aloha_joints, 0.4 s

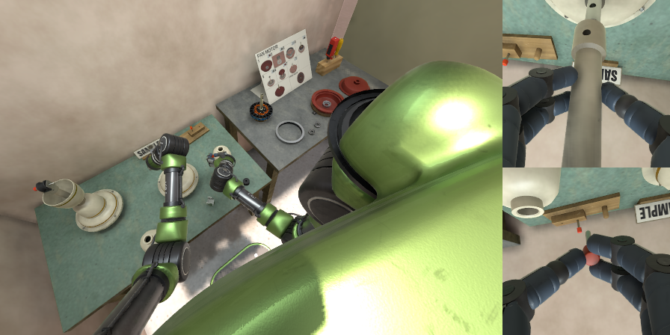R joints -14 -8 101 -56 -64 -38, 584 -201 174, 83 4 -55, 1 100 9, 1, tips 0 -9 144, 12 9 146, -12 9 146. L joints -32 24 82 -49 -100 -55, 651 1 248, 56 -3 -83, -2 100 -5, 16, tips 0 18 144, 12 -15 146, -12 -14 145. Torso joints 703. Base. Camera 86 -41 951, 38 -30 -87, -61 -79 0
[-0.566, 0.423, 1.431, -0.856, -1.738, -0.960, 0.12, 0.000, 0.018, 0.144, 0.012, -0.015, 0.146, -0.012, -0.014, 0.145, -0.251, -0.146, 1.758, -0.980, -1.112, -0.661, 0.01, 0.000, -0.009, 0.144, 0.012, 0.009, 0.146, -0.012, 0.009, 0.146, 0.703, 0.000, 0.000, 0.000]

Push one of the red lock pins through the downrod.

[-0.576, 0.455, 1.352, -0.873, -1.761, -0.937, 0.01, 0.000, -0.006, 0.134, 0.012, 0.006, 0.136, -0.012, 0.008, 0.134, -0.252, -0.146, 1.759, -0.980, -1.112, -0.660, 0.00, 0.000, 0.002, 0.139, 0.012, 0.001, 0.142, -0.012, 0.001, 0.142, 0.703, 0.000, 0.000, 0.000]
